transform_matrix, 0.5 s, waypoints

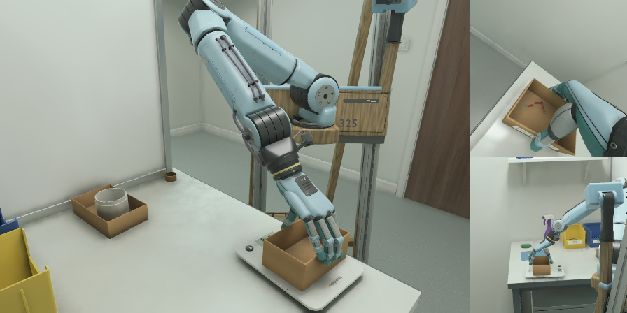R 744 -162 70, 0 0 -100, 73 68 0, 96, tips 15 -14 122, 21 107 124, 4 100 125, -12 101 122, -27 99 105. Camera 1293 -316 467, -93 1 -37, 0 100 1
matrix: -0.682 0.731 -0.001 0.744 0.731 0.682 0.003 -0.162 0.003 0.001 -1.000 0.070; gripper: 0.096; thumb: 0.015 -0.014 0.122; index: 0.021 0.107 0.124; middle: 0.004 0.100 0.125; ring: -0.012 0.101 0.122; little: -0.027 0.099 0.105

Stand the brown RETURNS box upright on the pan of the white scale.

matrix: -0.684 0.729 -0.001 0.742 0.729 0.684 0.001 -0.165 0.001 0.000 -1.000 0.064; thumb: 0.014 -0.014 0.122; index: 0.022 0.108 0.124; middle: 0.004 0.101 0.125; little: -0.027 0.100 0.105
